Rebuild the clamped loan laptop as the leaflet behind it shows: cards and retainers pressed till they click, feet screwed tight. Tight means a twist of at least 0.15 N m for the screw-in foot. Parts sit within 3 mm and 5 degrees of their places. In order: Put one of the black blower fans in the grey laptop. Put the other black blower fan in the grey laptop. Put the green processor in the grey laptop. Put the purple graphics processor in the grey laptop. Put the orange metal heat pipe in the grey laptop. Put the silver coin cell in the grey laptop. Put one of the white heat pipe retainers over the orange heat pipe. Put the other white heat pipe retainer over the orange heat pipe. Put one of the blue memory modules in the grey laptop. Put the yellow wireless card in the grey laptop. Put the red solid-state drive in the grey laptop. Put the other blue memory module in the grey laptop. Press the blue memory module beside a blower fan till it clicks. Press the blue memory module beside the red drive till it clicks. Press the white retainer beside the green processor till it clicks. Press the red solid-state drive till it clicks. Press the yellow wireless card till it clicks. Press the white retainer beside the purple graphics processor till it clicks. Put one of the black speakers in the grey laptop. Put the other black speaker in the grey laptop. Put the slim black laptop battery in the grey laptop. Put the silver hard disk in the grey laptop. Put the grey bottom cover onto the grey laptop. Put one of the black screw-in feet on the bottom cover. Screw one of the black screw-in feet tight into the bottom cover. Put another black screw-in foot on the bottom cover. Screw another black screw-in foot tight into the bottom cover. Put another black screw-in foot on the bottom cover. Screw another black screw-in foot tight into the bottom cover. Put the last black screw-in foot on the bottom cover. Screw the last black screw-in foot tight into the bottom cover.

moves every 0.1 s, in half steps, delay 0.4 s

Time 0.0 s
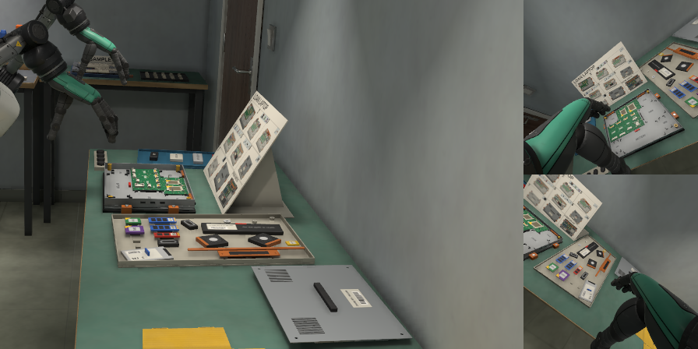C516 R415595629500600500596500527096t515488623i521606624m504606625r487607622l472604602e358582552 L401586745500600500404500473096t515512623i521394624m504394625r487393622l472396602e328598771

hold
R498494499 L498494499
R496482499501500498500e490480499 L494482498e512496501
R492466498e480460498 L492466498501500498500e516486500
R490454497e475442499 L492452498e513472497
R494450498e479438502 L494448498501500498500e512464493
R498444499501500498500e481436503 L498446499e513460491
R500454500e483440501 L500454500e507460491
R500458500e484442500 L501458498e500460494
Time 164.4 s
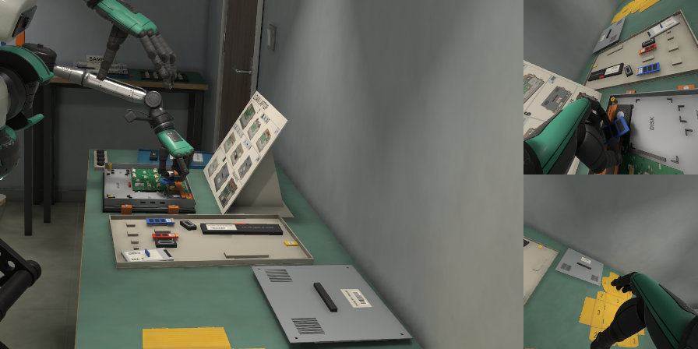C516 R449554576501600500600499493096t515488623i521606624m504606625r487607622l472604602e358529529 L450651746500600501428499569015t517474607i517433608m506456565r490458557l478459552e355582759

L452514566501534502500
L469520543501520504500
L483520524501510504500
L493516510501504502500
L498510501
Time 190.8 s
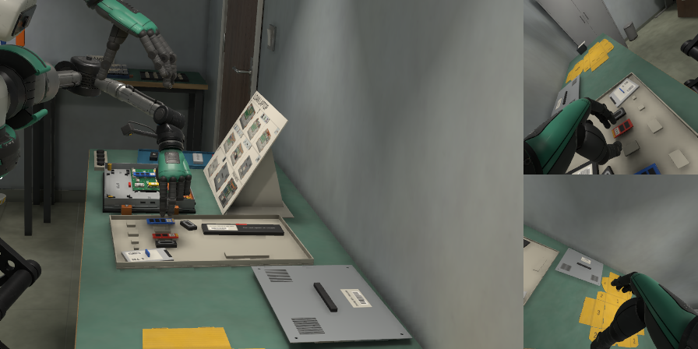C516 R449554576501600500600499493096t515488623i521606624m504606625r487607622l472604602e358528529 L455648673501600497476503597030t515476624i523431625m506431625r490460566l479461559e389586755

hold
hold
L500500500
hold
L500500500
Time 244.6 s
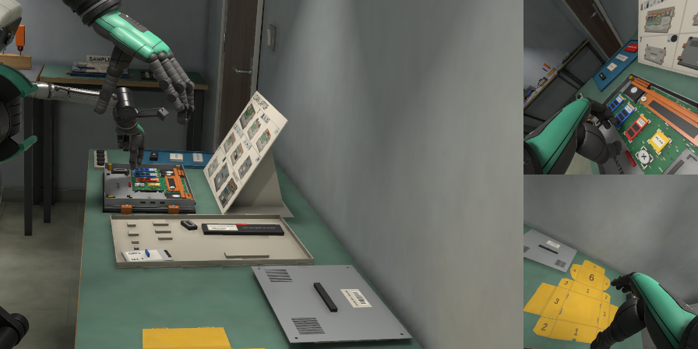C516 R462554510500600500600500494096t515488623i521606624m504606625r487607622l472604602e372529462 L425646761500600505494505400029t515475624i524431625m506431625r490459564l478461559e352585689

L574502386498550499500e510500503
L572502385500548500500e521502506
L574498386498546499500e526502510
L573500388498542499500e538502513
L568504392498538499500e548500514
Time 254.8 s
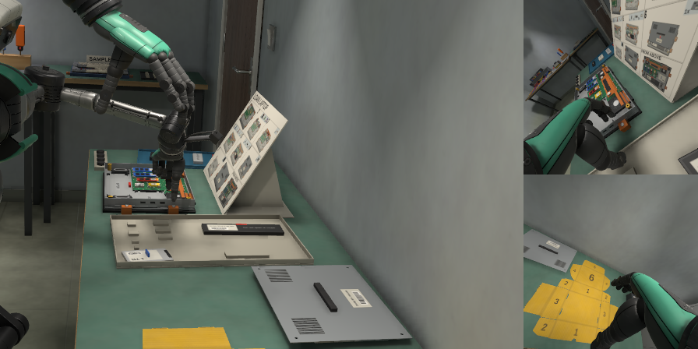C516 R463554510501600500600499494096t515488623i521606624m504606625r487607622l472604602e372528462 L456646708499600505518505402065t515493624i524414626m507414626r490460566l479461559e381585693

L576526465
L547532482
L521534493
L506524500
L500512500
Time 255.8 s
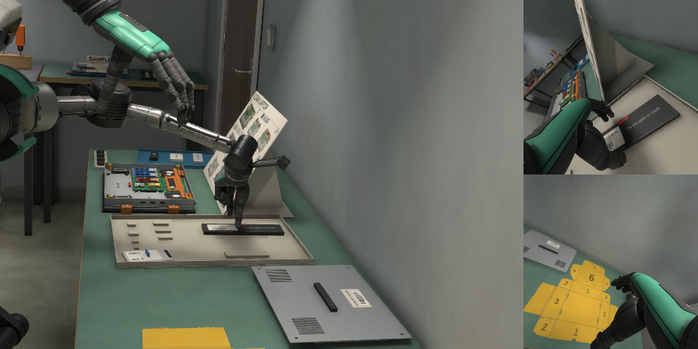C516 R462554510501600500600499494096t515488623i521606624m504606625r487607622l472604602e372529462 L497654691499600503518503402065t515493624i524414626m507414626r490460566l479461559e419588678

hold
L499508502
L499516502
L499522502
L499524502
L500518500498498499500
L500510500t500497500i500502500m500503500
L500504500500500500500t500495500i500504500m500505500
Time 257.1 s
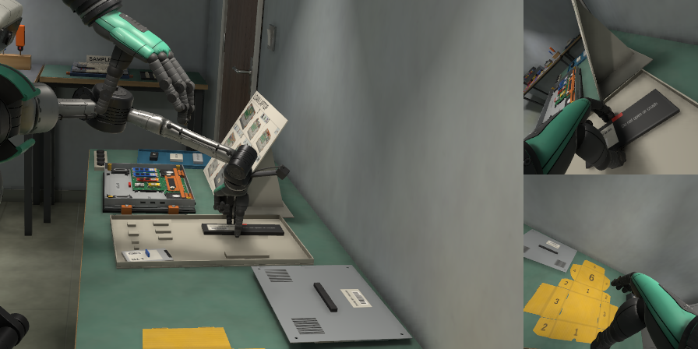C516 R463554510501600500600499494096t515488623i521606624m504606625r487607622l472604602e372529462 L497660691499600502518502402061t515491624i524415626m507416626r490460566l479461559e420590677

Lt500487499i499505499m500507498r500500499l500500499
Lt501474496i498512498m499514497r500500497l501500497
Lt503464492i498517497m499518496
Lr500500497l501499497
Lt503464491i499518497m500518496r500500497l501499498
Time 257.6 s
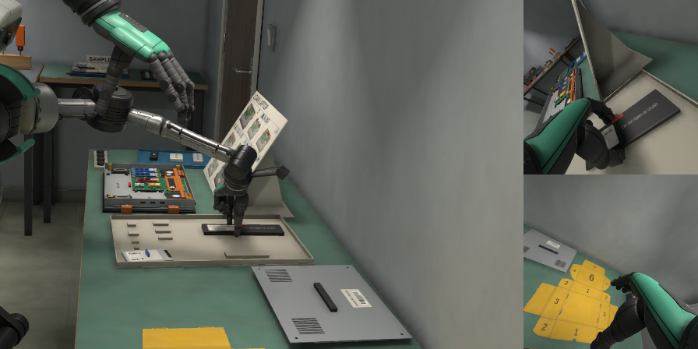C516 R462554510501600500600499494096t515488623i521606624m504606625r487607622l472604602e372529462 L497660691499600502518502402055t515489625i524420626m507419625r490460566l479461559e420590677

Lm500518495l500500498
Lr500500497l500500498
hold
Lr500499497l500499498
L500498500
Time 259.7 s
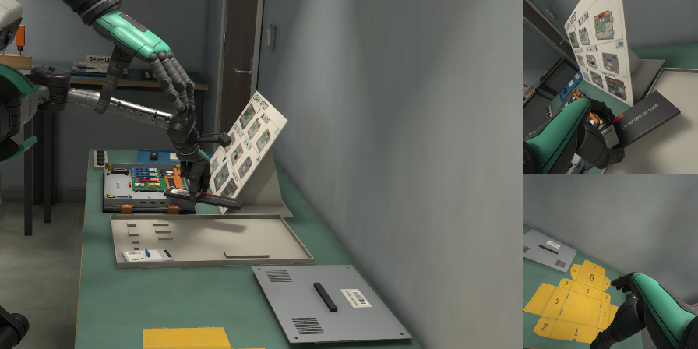C516 R463554510500600500600500494096t515488623i521606624m504606625r487607622l472604602e372529462 L468646708500600502472502404050t515487625i524422625m507422625r490458556l478459551e381585693

L406496584500556500500
L417496582500552500500
L422496586501548498500
L420498592500546500500
L426500585500542500500
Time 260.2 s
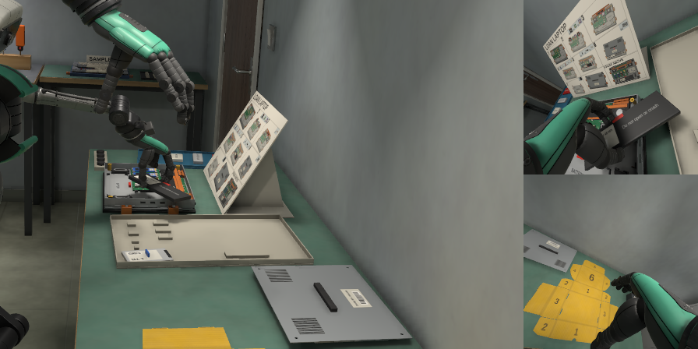C516 R462554510501600500600500494096t515488623i521606624m504606625r487607622l472604602e372529462 L439646728501600502424502435050t515487625i524422625m507422625r490458556l478459551e343586685

L438504574500536500500
L453510557502526501500
L469518537502516501500
L482518520
L492512508
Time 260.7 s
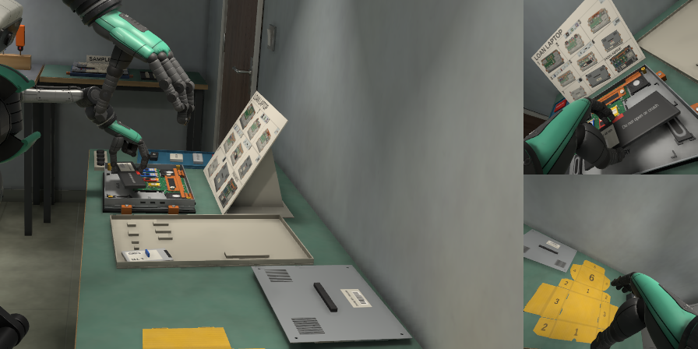C516 R462554510501600500600499494096t515488623i521606624m504606625r487607622l472604602e372529462 L419646750502600500404502471050t515487625i524422625m507422625r490458556l478459551e339590683

L498506501
hold
hold
hold
hold
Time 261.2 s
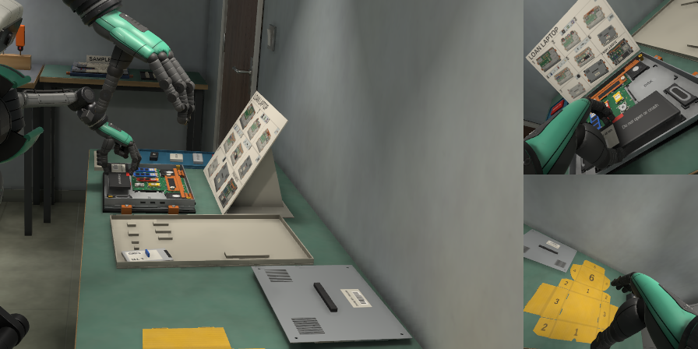C516 R463554510501600500600499494096t515488623i521606624m504606625r487607622l472604602e372529462 L413651758502600500402502481050t515487625i524422625m507422625r490458556l478459551e344595686

hold
L500498500498502501500
L502498501497502503500
L504500499496500507500
L504500499495500509500
L504500501495500511500
L504500501495500511500
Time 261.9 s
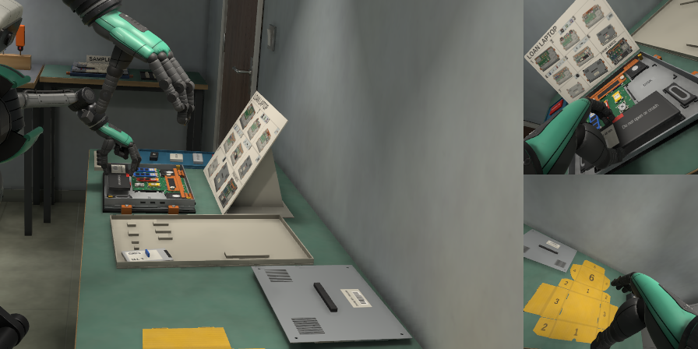C516 R462554510501600500600499494096t515488623i521606624m504606625r487607622l472604602e372529462 L413651758501600500402501481050t515487625i524422625m507422625r490458556l478459551e345595686

L504502501495500509500
L504500501494500507500
L502500501496500507500
L500500500496500505500
L501502498
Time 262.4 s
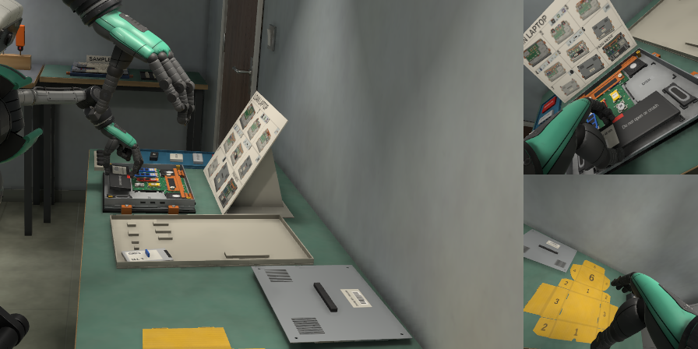C516 R463554510501600500600499494096t515488623i521606624m504606625r487607622l472604602e372529462 L414652758492600495402491482050t515487625i524422625m507422625r490458556l478459551e350592688

L501504498
L500502500
hold
hold
hold
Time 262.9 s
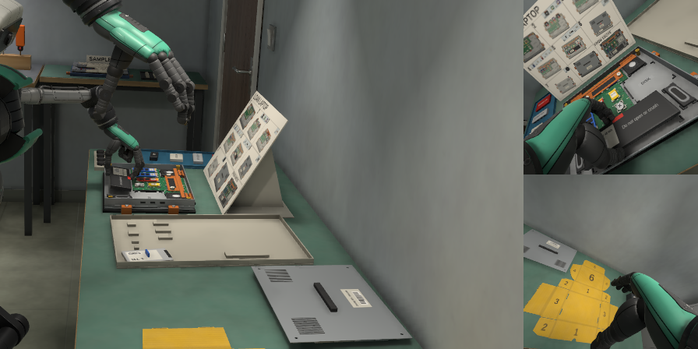C516 R463554510501600500600499494096t515488623i521606624m504606625r487607622l472604602e372529462 L414653758488599492403487482050t515487625i524422625m507422625r490458556l478459551e354592689

hold
L500500500
L500504500502500501500t502473494i499513498m499514496r500499500
L500502500t501491499i500504499m500505499r500499500
Lt500501500i500499500m500499500r500501500
Lt500501500r500501500
Lt500501500i500498500m500498500
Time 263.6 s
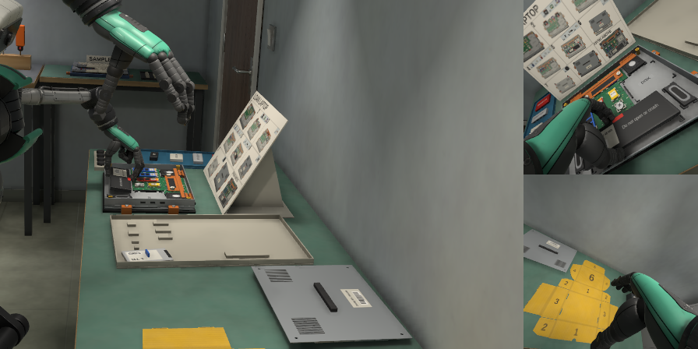C516 R462554510501600500600499494096t515488623i521606624m504606625r487607622l472604602e372529462 L414653758488599492403487482050t515487625i524422625m507422625r490458556l478459551e354592689

Lt500501500i500498500m500498500
Lt500504500i500495500m500495500r500500503l500500503
Lt500503500r500501503l500501503
Lt500501500r500501507l501502506
Lr500500504l500501504
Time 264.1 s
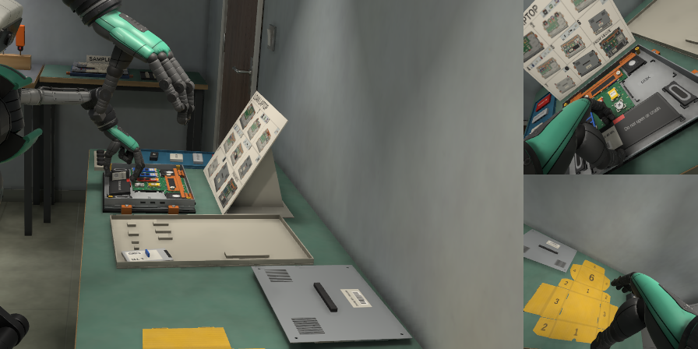C516 R462554510501600500600499494096t515488623i521606624m504606625r487607622l472604602e372529462 L414654758488599493403487482054t515489625i524420625m507421625r490458556l478459551e354592689

Lr500500503l500500503
Lt500499500r500500502l500500502
Lr500500502
Lr500500502
Lr500500502l501500501
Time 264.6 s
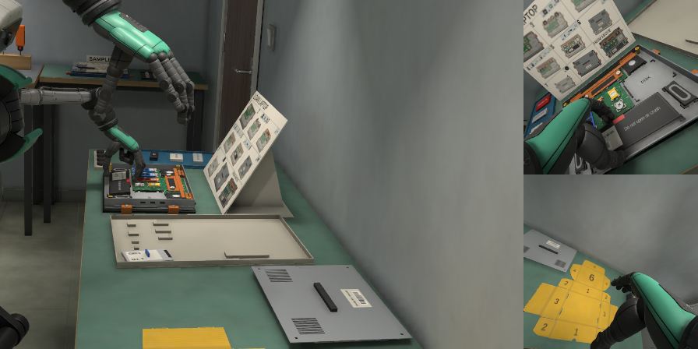C516 R462554510501600500600499494096t515488623i521606624m504606625r487607622l472604602e372529462 L414654758488599493403487482061t515492625i524416625m507416625r490459562l478460556e354592689

L502500501
Lr500501501
L500498500499500502500l500501501
L498498499499500504500
L500496500498500506500
L500496500498500508500
L500496500497502510500
L500496500498500508500
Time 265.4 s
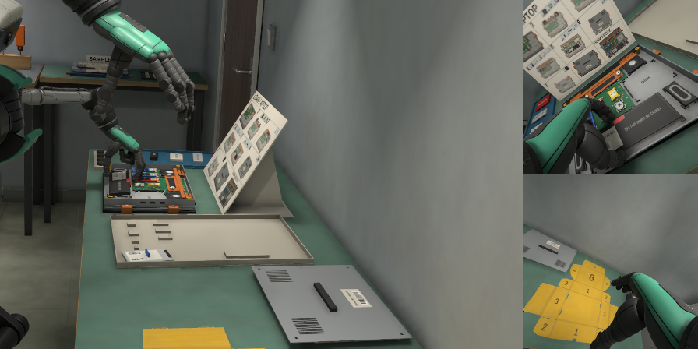C516 R462554510501600500600499494096t515488623i521606624m504606625r487607622l472604602e372529462 L414654758487599493403486482060t515491625i524416625m507416625r490460566l479461559e354592690

L500498500499500504500
hold
L494498498499500502500
L490498497
L488500497
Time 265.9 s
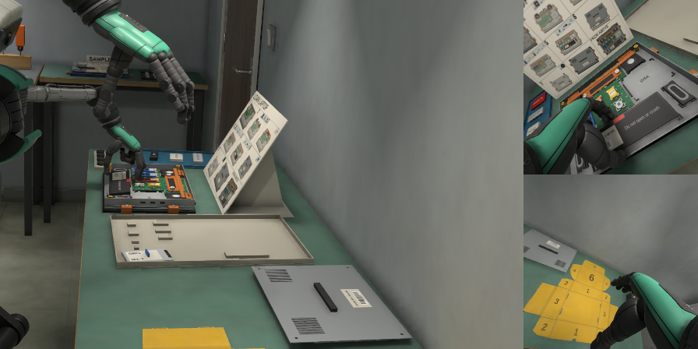C516 R463554510501600500600499494096t515488623i521606624m504606625r487607622l472604602e372529462 L414653758481598491404479482060t515491625i524416625m507416625r490460566l478461560e357590691

L492498498
L496492499
L502486501
L504484501
L504488501
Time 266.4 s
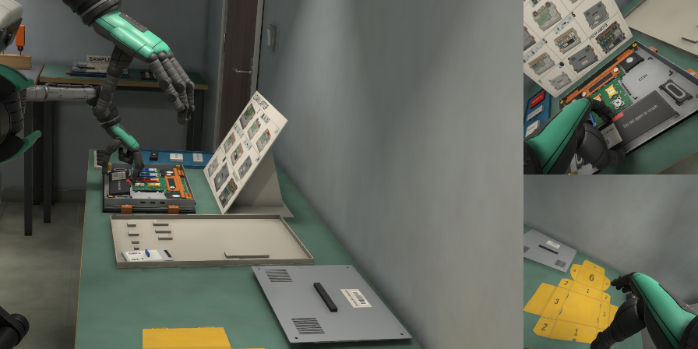C516 R463554510501600500600499494096t515488623i521606624m504606625r487607622l472604602e372529462 L412653758479597491404478482061t515491625i524415625m507415625r490460566l478461560e356590690

L502494501
hold
hold
hold
hold
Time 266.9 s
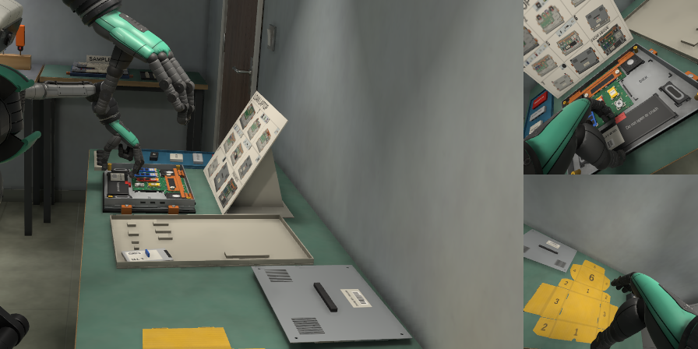C516 R462554510501600500600499494096t515488623i521606624m504606625r487607622l472604602e372529462 L412650758479597491404478482061t515491625i524415625m507415625r490460566l478461560e356589690

L501492496500502500500t500495500i500506500m500506500
L503484488502504501500t500489500i500511500m500511500
L509482469502512499500t500489500i500512500m500512500
L517484449501524498500t500489500i500512500m500512500
L524490424499540498500t500490500i500513500m500512500
L531496405499552496500t500490500i500511500m500511500
L533500391500566494500t500491500i500506500m500505500e476514491
L535500383500576494500t500495500i499503500m500503500e485516494
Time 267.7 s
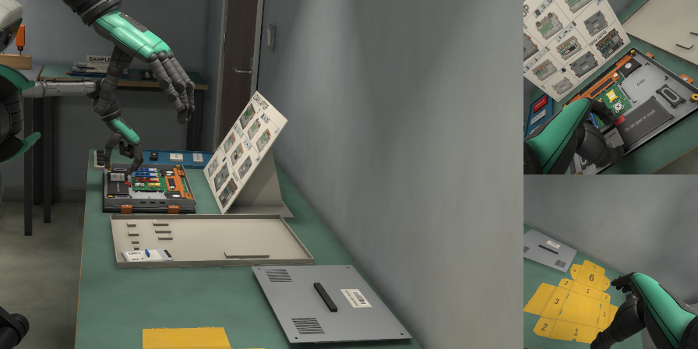C516 R463554510501600500600500494096t515488623i521606624m504606625r487607622l472604602e372529462 L414647755479598493403478486042t515482625i524425626m507425625r490460566l478461560e353588690

L536498381497582495500t500498499i499502499m500502499e497514497
L534498385495584495500t500493497i499505498m499505498r500499498l500499498e508508502
L533500391493584494500t499499500i501500500m499500500r500499500l500499500
L534500395493584494500i501498501m500499501
L533500397493584496500t500502501r500500501l501500501
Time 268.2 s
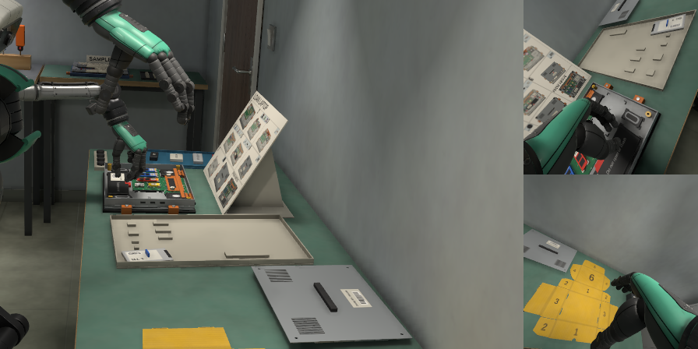C516 R462554510500600500600500494096t515488623i521606624m504606625r487607622l472604602e372529462 L420646733481598503406481529016t515469625i524438626m507438625r490460566l478461560e346590687

L531500397492584498500i500499500
L531500397492584498500
L533500397492584498500
L533500397492582500500
L534500395494582500500
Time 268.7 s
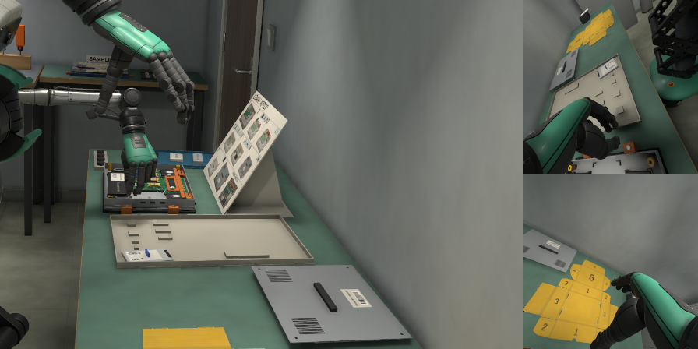C516 R462554510501600500600499494096t515488623i521606624m504606625r487607622l472604602e372529462 L430646701493599511459487590013t515467624i524439626m506439625r490459566l478460560e351591689

L535500391494582500500
L536498388493582502500
L536500386493576504500
L536504388495570503500
L531516405495556503500e605484474
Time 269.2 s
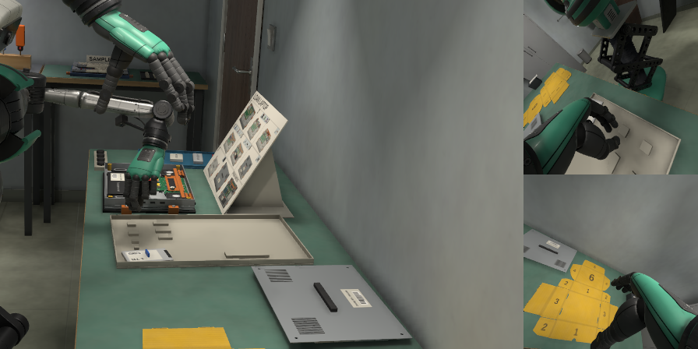C516 R462554510501600500600499494096t515488623i521606624m504606625r487607622l472604602e372529462 L439646674501600507535493594013t515467624i524439625m506439625r490459566l479461560e369588693

L523528427497542503500e583490471
L514532458498526499500e552498479
L505534481498514499500
L501522496
L500512500
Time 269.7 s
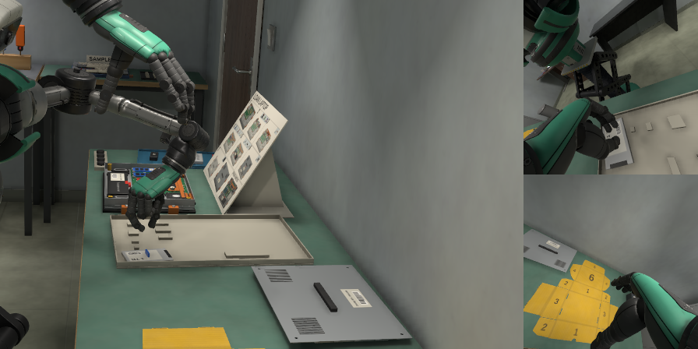C516 R463554510501600500600499494096t515488623i521606624m504606625r487607622l472604602e372529462 L448648644501600501586499552013t515467624i524439625m506439625r490459566l479461560e399584689

hold
hold
hold
hold
hold
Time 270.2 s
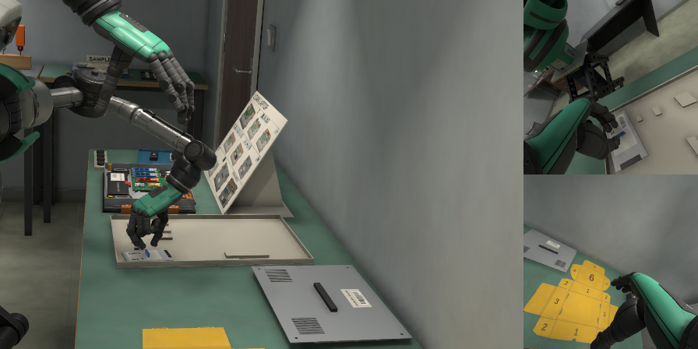C516 R463554510501600500600499494096t515488623i521606624m504606625r487607622l472604602e372528462 L450654638500600500592499540013t515467624i524439625m506439625r490459566l479461560e407584685

L500506500500502500500
L500512500
L500516500500502500500
L500518500500502500500
L500514500500502500500
L501508498t500498500i500502500m500503500
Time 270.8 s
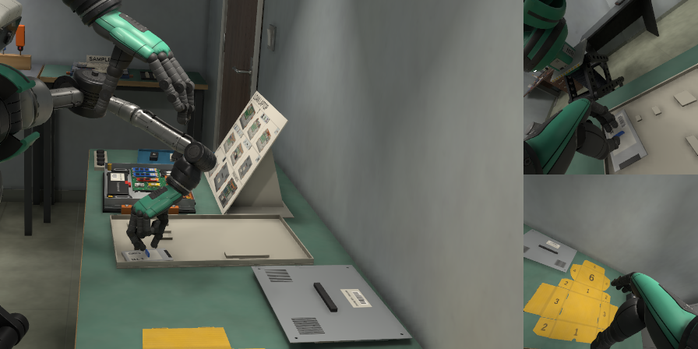C516 R462554510501600500600499494096t515488623i521606624m504606625r487607622l472604602e372528462 L450655638501600500592499539013t515467624i524439625m506439625r490459566l479461560e407584685

Lt500496500i500505500m500505500
Lt500496500m500505500
Lt500496500i500505500m500505500
Lt500496500i500505500m500506500
Lt500496500i500505500
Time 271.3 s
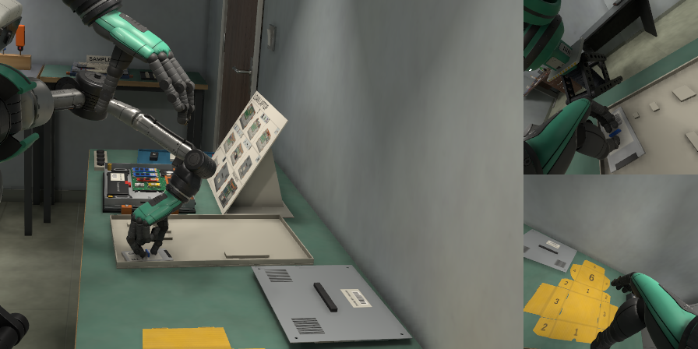C516 R463554510501600500600499494096t515488623i521606624m504606625r487607622l472604602e372528462 L450659638500600500592500538012t515467624i524439625m506440625r490459566l479461560e408585684

Lt500496498i499502499m500502498
Lt501486494i498505497m499506496r500500498l500500498
Lt503477490i497509496m499510494r500500497
Lt503476489i497511495m499511494l500500497
Lt503477490r500500497
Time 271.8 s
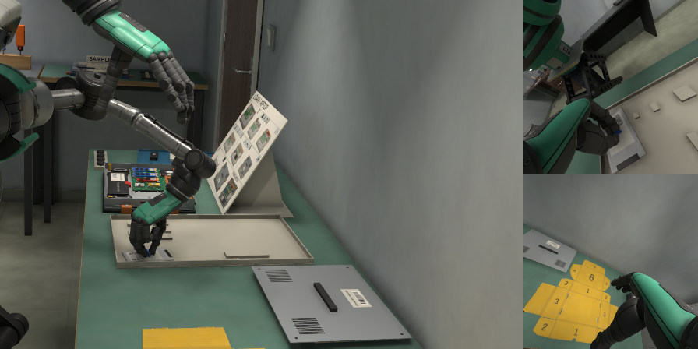C516 R462554510501600500600499494096t515488623i521606624m504606625r487607622l472604602e372528462 L450659638500600500592499538001t515463625i525447626m507447626r490459566l479461560e408585685

Lm498512494r500500497l501499498
Lr500500497l501499498
Lr500500497l501499498
Ll500500498
Lr500499497l500500498
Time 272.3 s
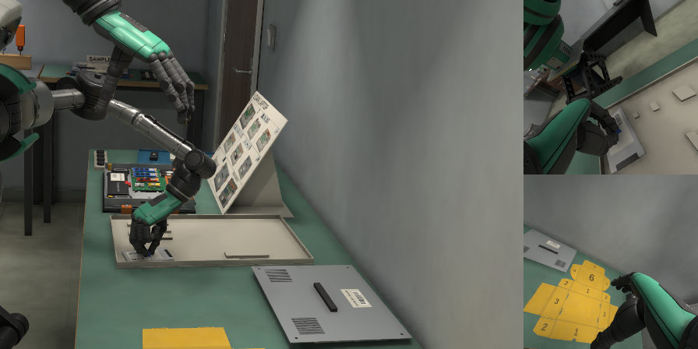C516 R463554510501600500600499494096t515488623i521606624m504606625r487607622l472604602e372528462 L450659638500600500592500538000t515461624i523447625m508447625r490460562l479460556e408585684

hold
L500494500r500499498l500499498
L500486500
L500476500r499499499
L499468502
L498458506500496500500
